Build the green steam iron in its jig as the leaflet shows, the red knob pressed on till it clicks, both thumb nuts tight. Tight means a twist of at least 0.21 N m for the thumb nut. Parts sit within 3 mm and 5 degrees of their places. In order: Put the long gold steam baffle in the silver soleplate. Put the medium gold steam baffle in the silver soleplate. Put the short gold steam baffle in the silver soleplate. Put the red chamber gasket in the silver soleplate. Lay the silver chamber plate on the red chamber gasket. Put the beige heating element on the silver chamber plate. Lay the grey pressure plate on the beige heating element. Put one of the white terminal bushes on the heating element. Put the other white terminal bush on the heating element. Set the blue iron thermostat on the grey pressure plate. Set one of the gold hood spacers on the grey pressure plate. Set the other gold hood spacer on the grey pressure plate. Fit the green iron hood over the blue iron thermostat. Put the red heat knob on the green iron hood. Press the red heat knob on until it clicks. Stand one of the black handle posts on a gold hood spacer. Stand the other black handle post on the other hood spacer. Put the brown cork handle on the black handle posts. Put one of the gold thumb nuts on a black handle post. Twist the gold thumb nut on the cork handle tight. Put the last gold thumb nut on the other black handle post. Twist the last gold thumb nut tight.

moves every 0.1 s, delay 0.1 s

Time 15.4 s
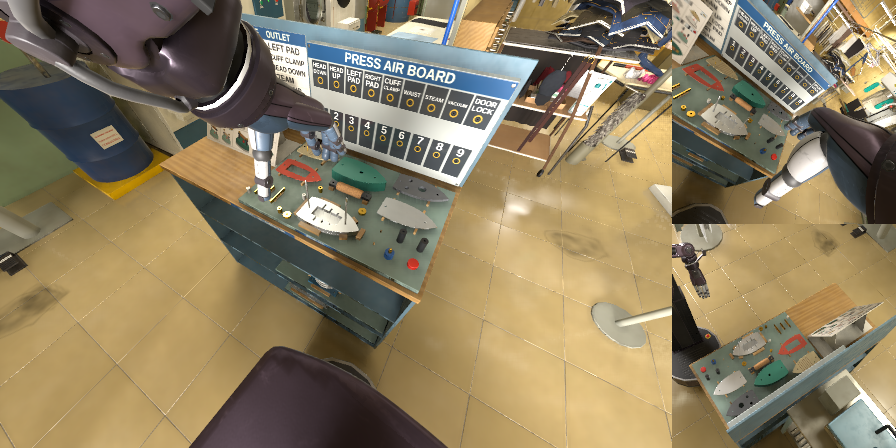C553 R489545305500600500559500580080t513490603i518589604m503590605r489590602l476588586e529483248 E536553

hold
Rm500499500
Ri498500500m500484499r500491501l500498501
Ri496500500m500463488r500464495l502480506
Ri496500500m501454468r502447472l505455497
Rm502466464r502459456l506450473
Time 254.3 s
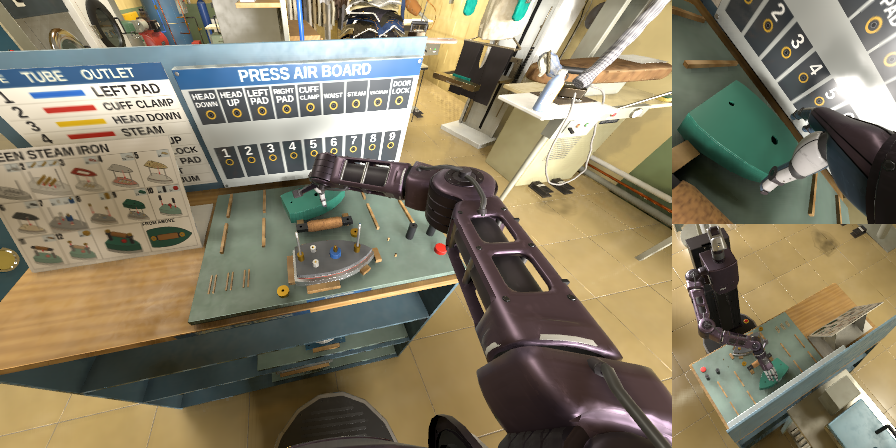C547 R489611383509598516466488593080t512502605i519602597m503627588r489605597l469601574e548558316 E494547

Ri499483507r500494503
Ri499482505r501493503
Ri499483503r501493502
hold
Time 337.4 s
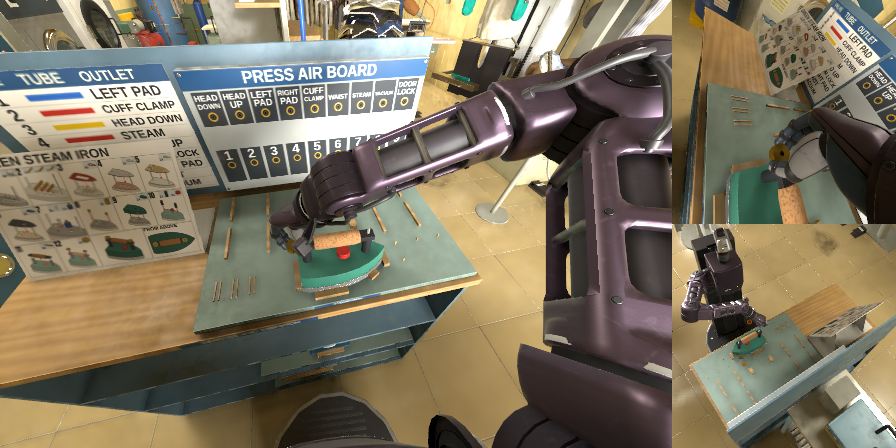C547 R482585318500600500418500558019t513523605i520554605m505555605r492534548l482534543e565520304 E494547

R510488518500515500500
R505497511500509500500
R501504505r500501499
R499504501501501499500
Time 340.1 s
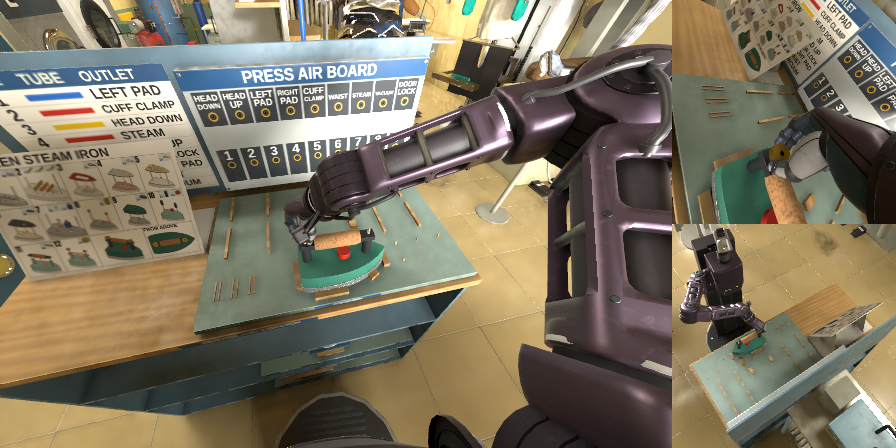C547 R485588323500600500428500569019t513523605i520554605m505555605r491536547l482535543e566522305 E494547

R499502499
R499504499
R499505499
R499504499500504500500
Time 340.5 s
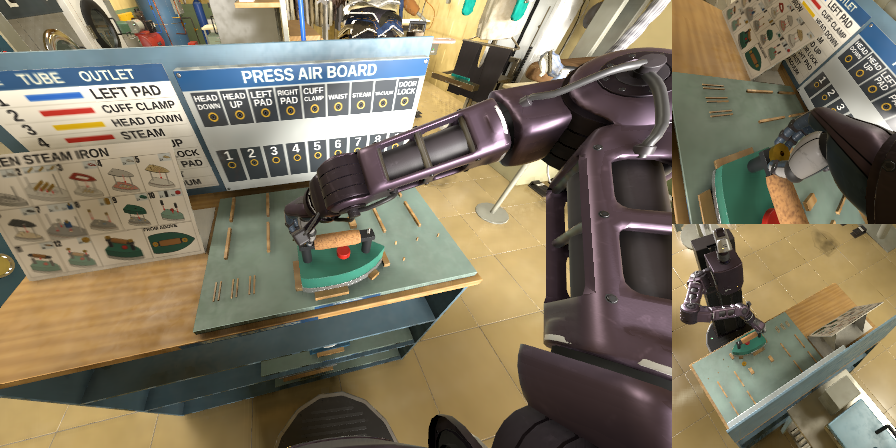C547 R485589323500600500428500569019t513523605i520554605m505555605r491536547l482535543e566523305 E494547

R498502499500522500500e484495503
R498501498500544500500
R498500498500557500500e446475500
R498500498500561500500e431463490
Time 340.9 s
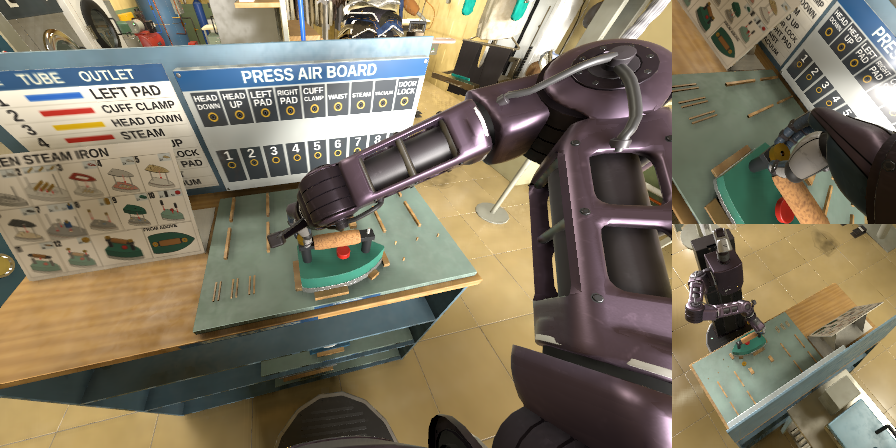C547 R484590323500600499467501594019t511524604i520554605m505556605r491536547l482535543e554519307 E494547

R498500499500562499500e423456478
R499500499501562499500e426467475
R499500499501563499500e442491487
R499500499500563499500e450502491
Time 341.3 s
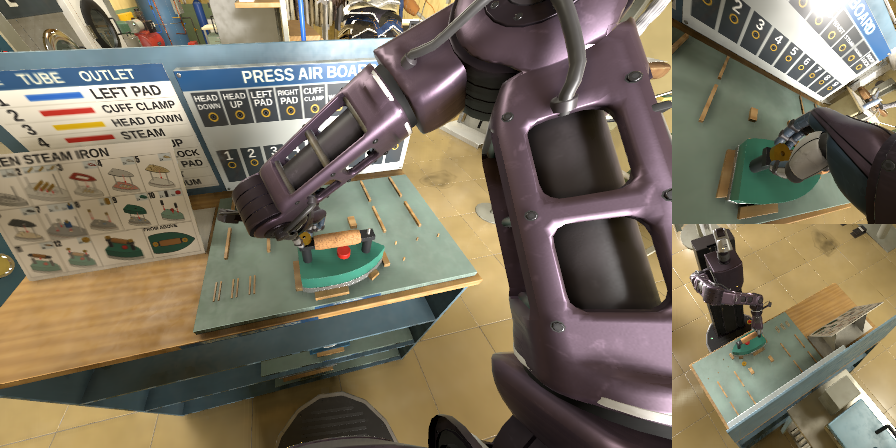C547 R484590324500600500548500588019t511524604i520554605m505556605r491536547l482535543e528507300 E494547

R500500499499563500500e452501486
R499500498500559500500e451497478
R498500498501539500500e467499484
R498500498
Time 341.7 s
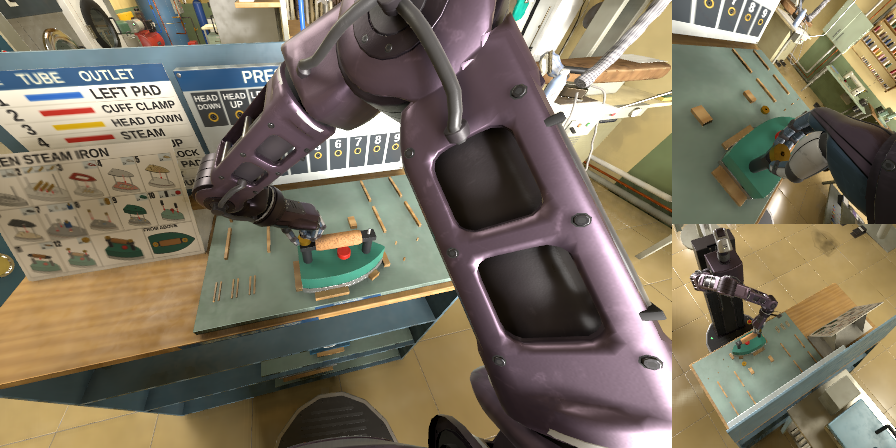C547 R485590324501600500595499532018t511524604i520554605m505556605r491536547l482535543e512507294 E494547

R499500498500503501500
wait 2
Rt502514496i499493498m500492498
R499501498t500502500i500499500m500499500
Rt500498500i500502500m500502500
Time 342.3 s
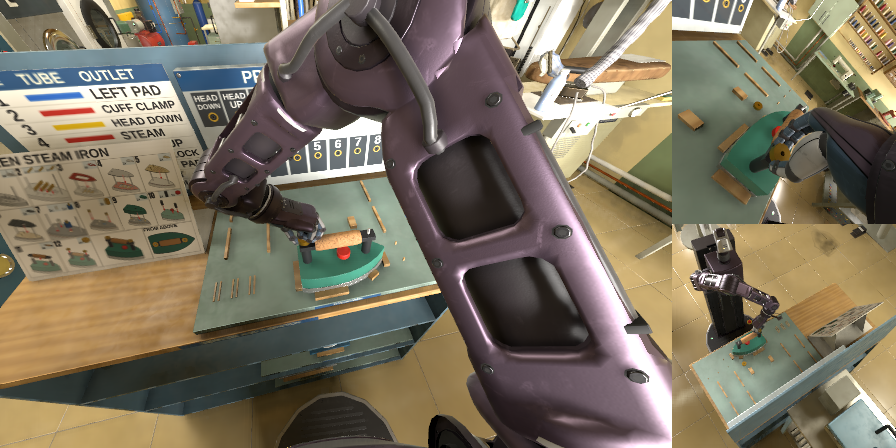C547 R484590323500600501596500529020t511523605i520555606m505556605r491536547l482535543e511507294 E494547

R499500499499500500500t500496500i500503500m500504500
Rt500492499i499508499m500508500r500499501l500500501
R499500499500496500500i499509499m500510500r500498503l501498502
R501500499500479500500t501495500i500506500m500510501r500499505l500498504e515498506
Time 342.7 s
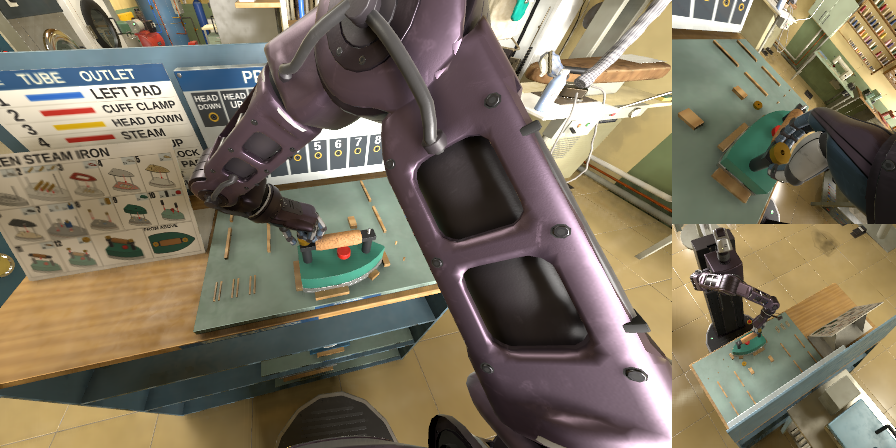C547 R484590323500600500595500531033t511516604i520563605m505561604r491534548l482534544e512507294 E494547

R502500499500460500500t501499500i500501500m500509501l500499503e533501515
R502500500500449500500m500508501r500500502l500500502e544505521
R501501501500445501500r500500502l501500501
R500502501500444501500m501507502l501500501e539493505
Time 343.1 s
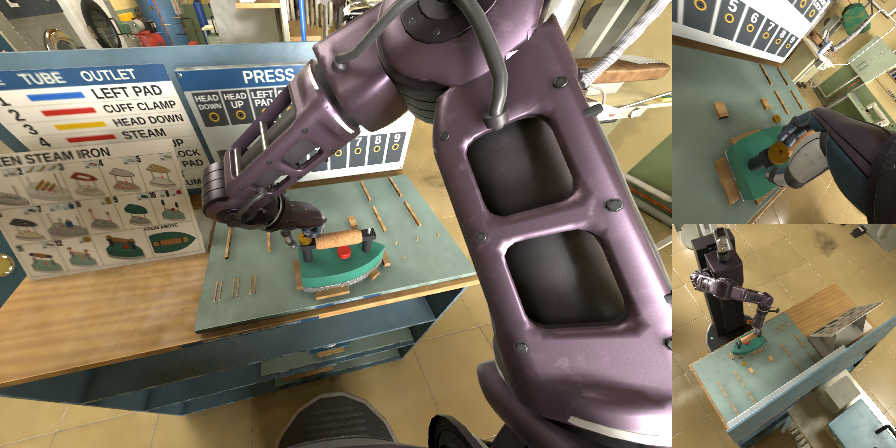C547 R485590323500600500561500579039t512515604i520564605m505569605r491534552l482533547e525507300 E494547

R499501499500445500500m500498500r500500502l500500501
R499500497500445500500m500494500r500500502l500500501e552507510
R499499498500448500500m500494500l500500501e560524517
R501500500500466501500m500496500l500500501
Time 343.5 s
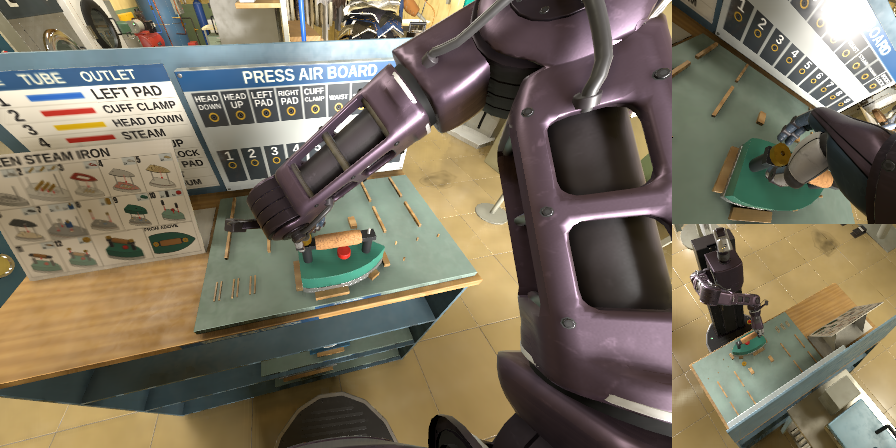C547 R485590323501600500492500600037t512515604i520564605m505566605r492534555l482533548e544509303 E494547

R501500501500485501500r500500501l500500501
R498500499500497500500l500500501
hold
Rl501500501
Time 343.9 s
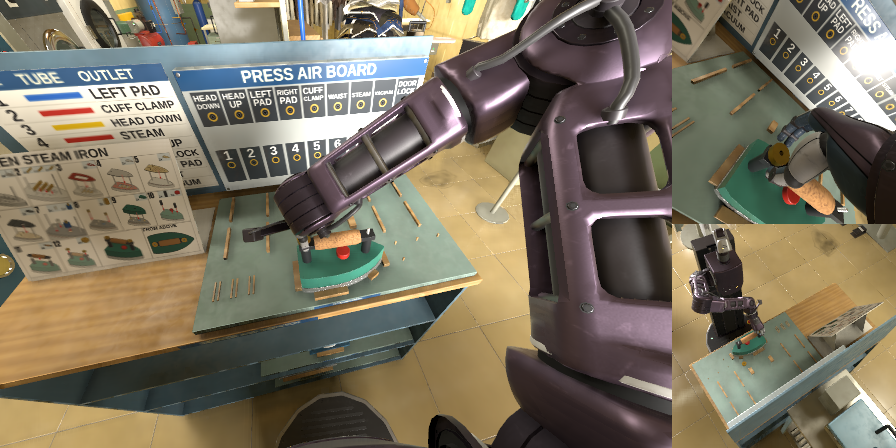C547 R484590323501600500479500598036t512515604i520564605m505564605r492534555l482533549e548512304 E494547

R495500495
R486500486
R494500486
R518500495
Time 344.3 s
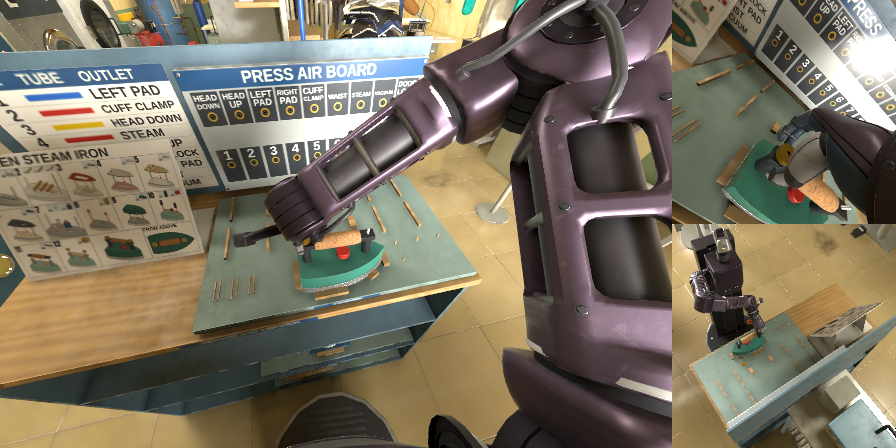C547 R482590320500600500479500598037t512515604i520564605m505567606r492534556l482533550e545511304 E494547

R531500510
R523500523m500494499
R497500521
R467500508m500499500
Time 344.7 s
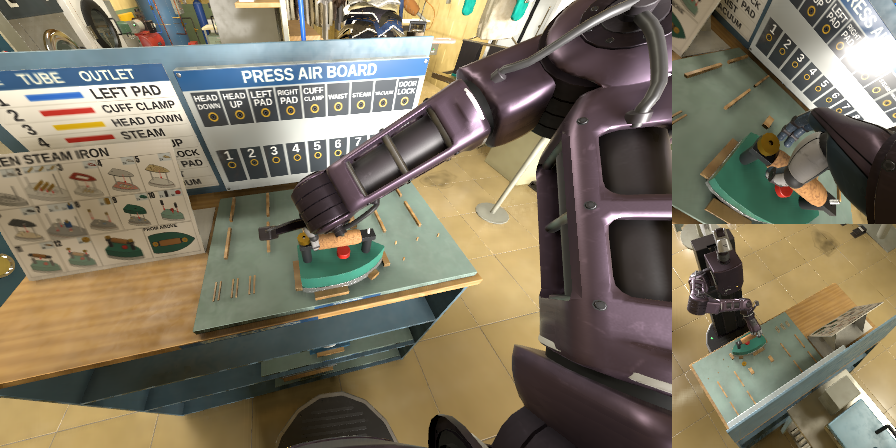C547 R488590326500600500479500598035t512515604i520564605m505563605r492534556l482533550e552513304 E494547

R460499489m500501500
R475499475e475493498
R505500477t505505500
R534500490t502501500
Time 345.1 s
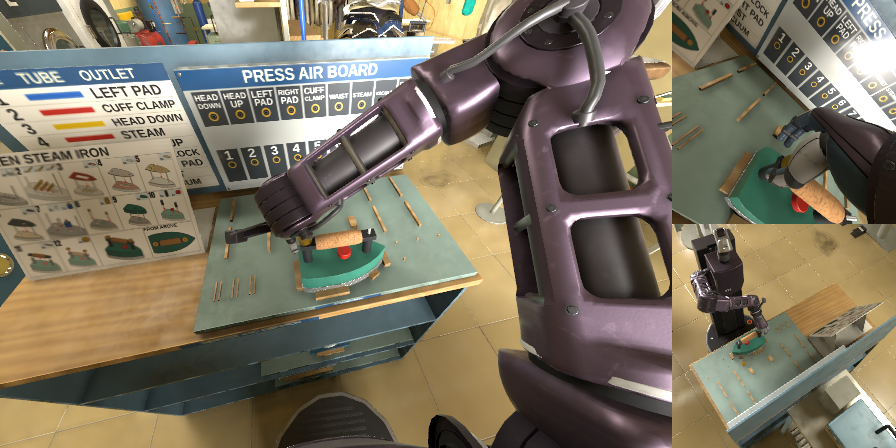C547 R481590320501600500479500598036t512515604i520564605m505564605r492534556l482533550e545511304 E494547

R538499509
R524500523t499500500
R495500521i499496500m499497500
R466500508m500499500e469501506
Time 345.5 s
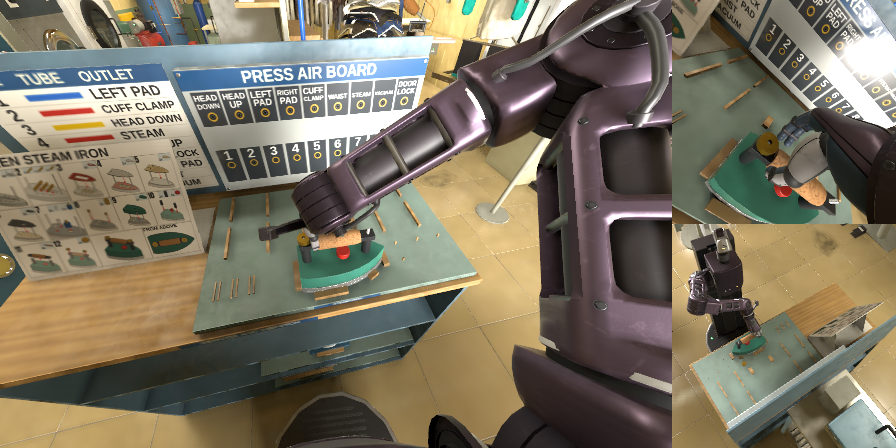C547 R488590326500600500479500598036t513515604i520564605m505564605r492534556l482533550e552513304 E494547

R460500489e461497503
R476499475t504503500e475494498
R505500477t505505500
R534500491t502501500
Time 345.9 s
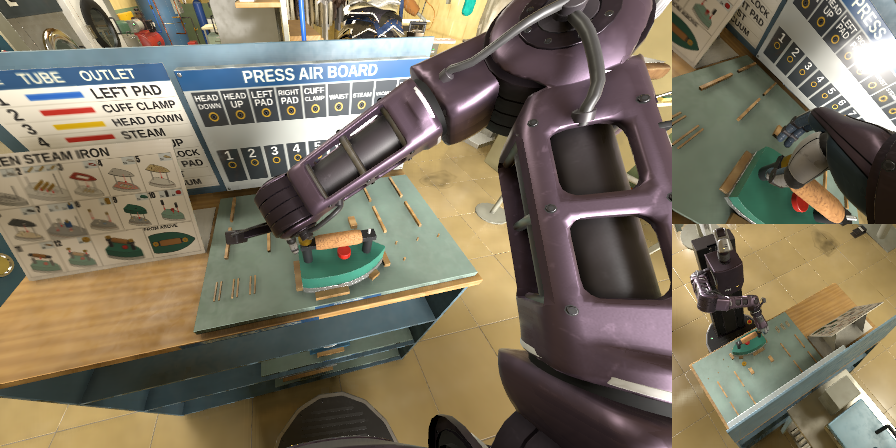C547 R481590320501600500479500598036t512515604i520563605m506563605r492534556l482533550e545511304 E494547

R538499509
R524500523
R495500521
R466500508t499500500e469501505
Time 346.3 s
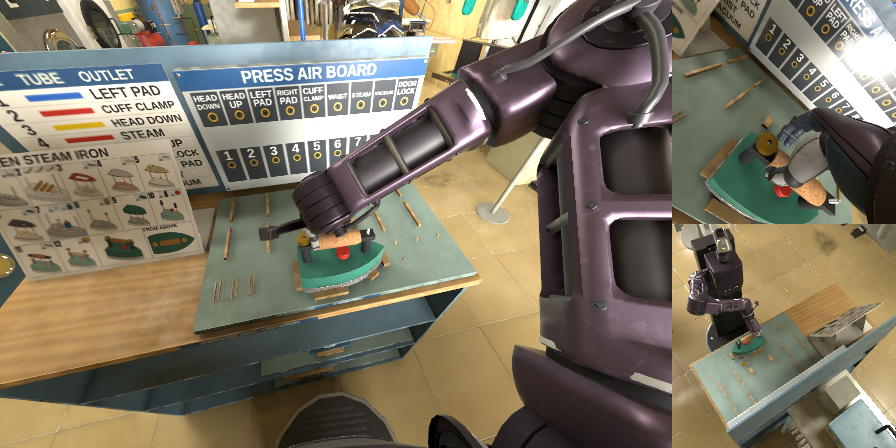C547 R488590326500600500479500598036t513515604i520564605m506564605r492534556l482533550e552513304 E494547

R459500489e461497503
R475500474t504503500e475494499
R505500477t505505500e502494497
R534499491t501502500e531496495
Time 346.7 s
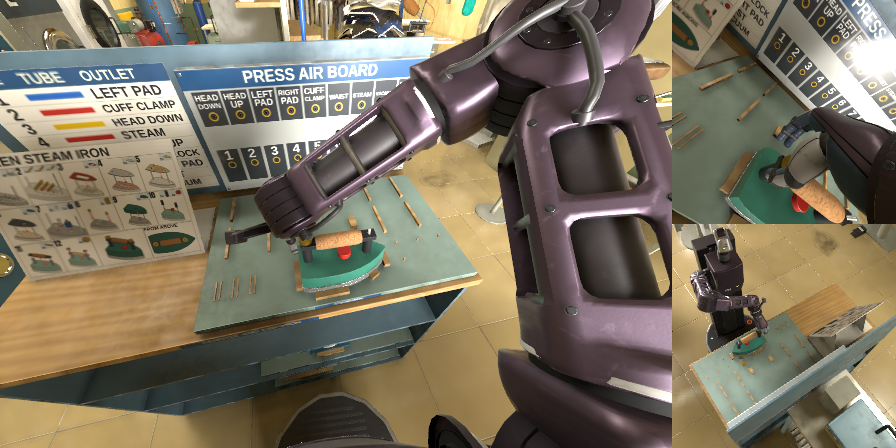C547 R481590320501600500479500598036t513515604i520564605m506564605r492534556l482533550e545512304 E494547

R538499510e539501496
R523501523e526505499
R495500521e498505503
R466500508t500499500e470502506
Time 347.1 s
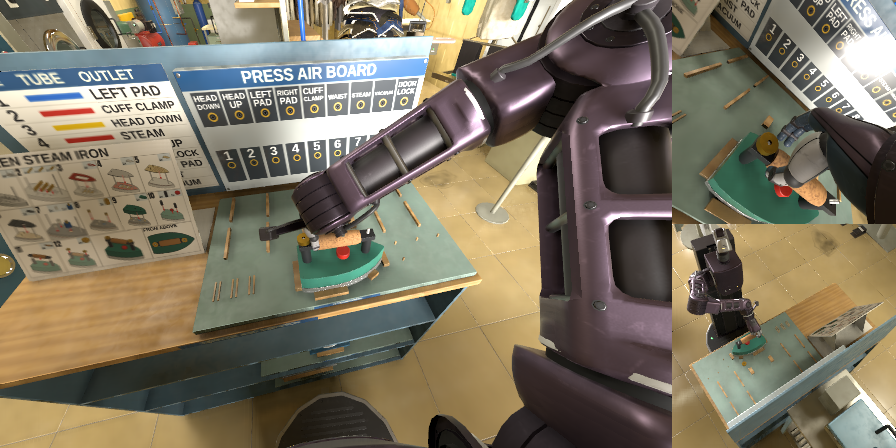C547 R488590326500600500479500598035t513516604i520564605m506564605r492534556l482533550e552512304 E494547

R460500489
R475499474
R504500476t505505500
R534500490t501502500
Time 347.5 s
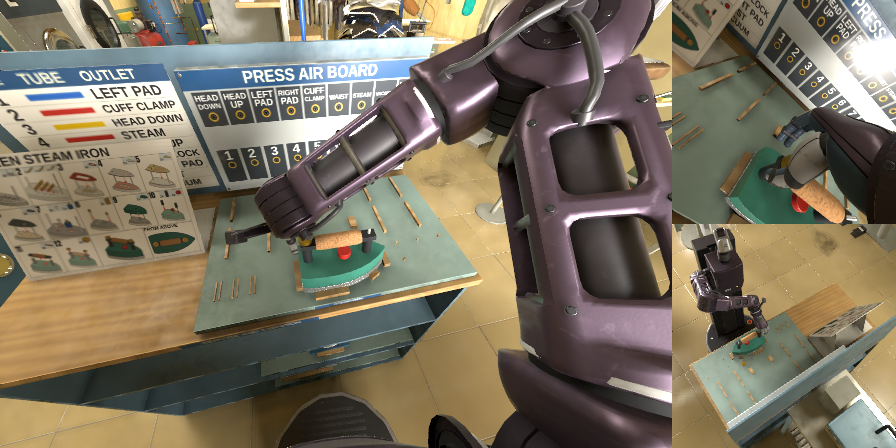C547 R481590320501600500479500598037t513514604i520564605m506564605r492534556l482533550e544512304 E494547

R539499510
R524500524m498495499
R496500521e497503502
R466500507e468500504
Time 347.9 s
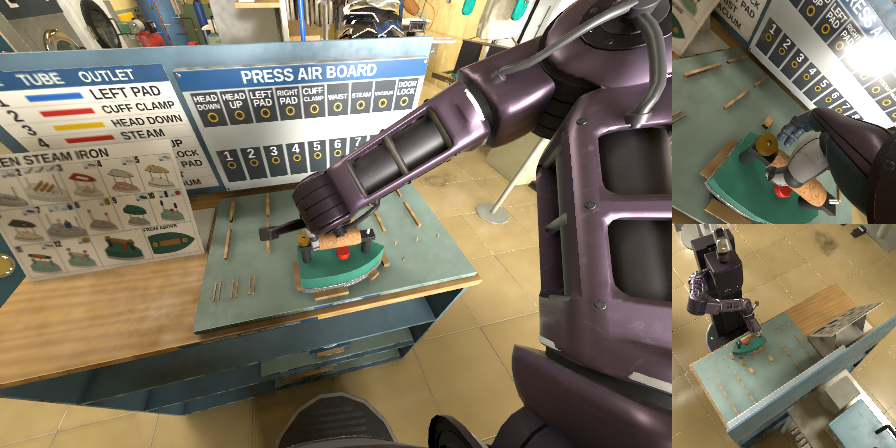C547 R488590326500600500479500598036t513515604i520564605m505564605r492534556l482533550e552513304 E494547

R459500489e461497503
R474499474e475495499
R505500477t504504500e503495497
R534500491t501501500e532497495
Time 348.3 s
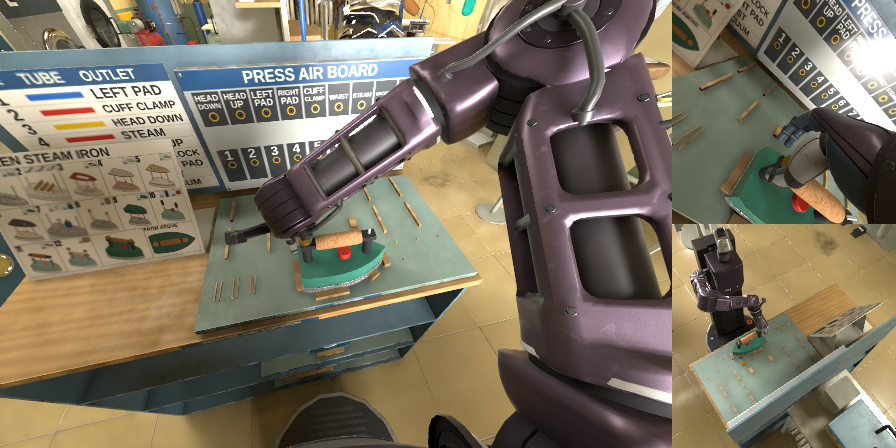C547 R481590320501600500479500598036t512515604i520564605m505564605r492534556l482533550e544511304 E494547

R539499510e539501496
R524500523e526505499
R495500521e498505504
R466500508e470502506
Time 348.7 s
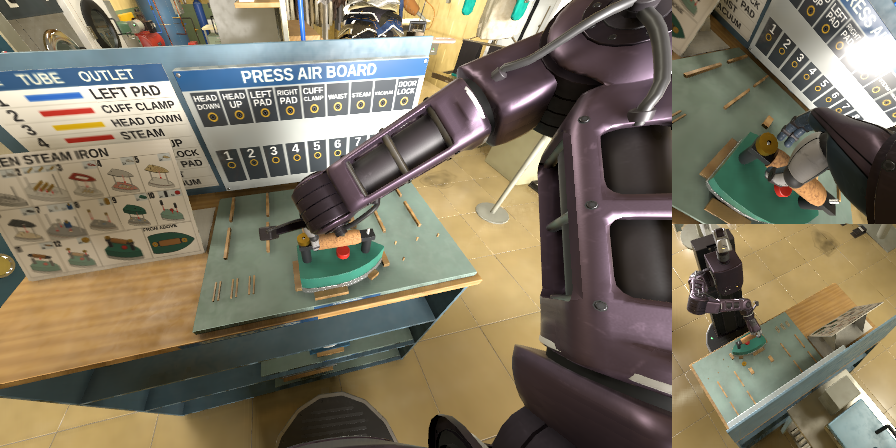C547 R488590326500600500479500598036t513515604i520564605m505564605r492534556l482533550e551512304 E494547

R460500489
R475500474
R505500476t504505500
R534499491t501502500
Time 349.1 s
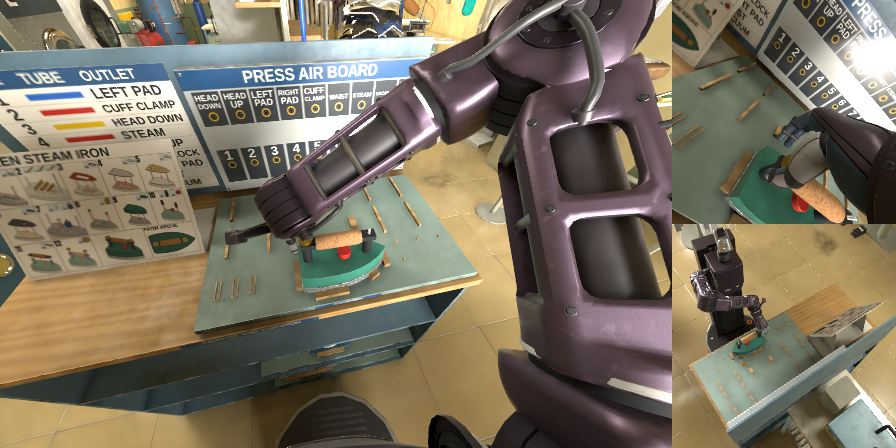C547 R481590320501600500479500598036t513514604i520564605m505564605r492534556l482533550e544511304 E494547

R539499510
R524501524m499495499e526504499
R495500521e497503503
R466500508e469501505
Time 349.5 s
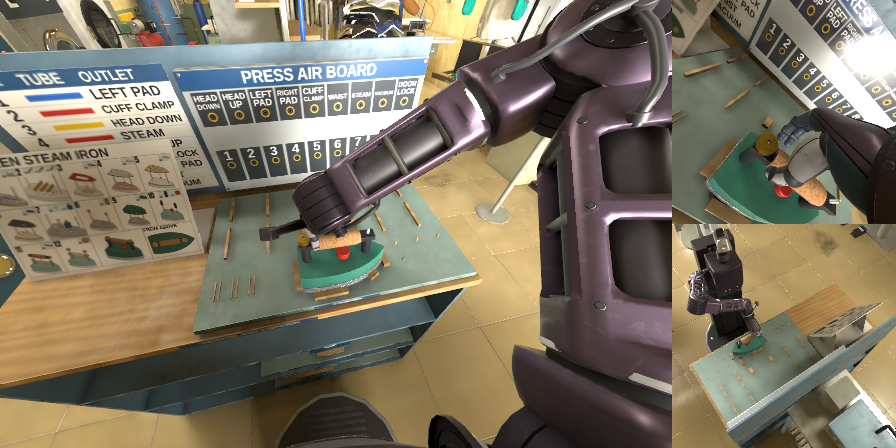C547 R488590326500600500479500598036t513515604i520564605m505564605r492534556l482533550e551512304 E494547

R460500489e463498503
R475499474
R504499477t504505500
R534500491t501501500
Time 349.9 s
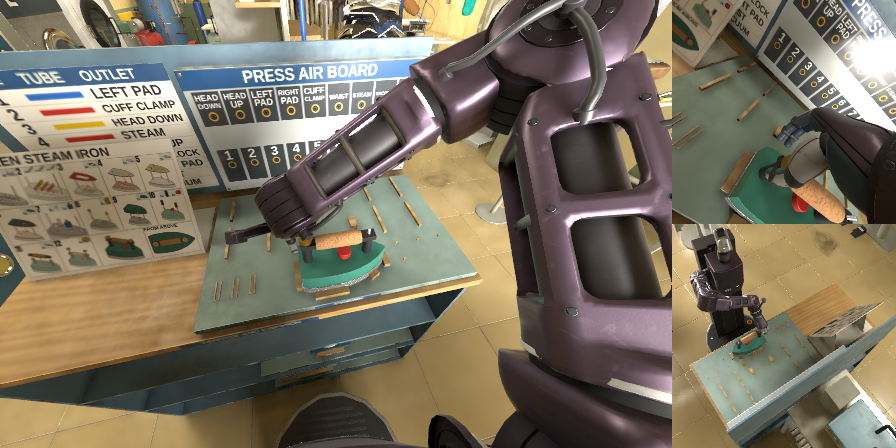C547 R481590320501600500479500598036t512515604i520564605m505564605r492534556l482533550e544511304 E494547

R540500502
R527501503
R510500499
Ri499496500
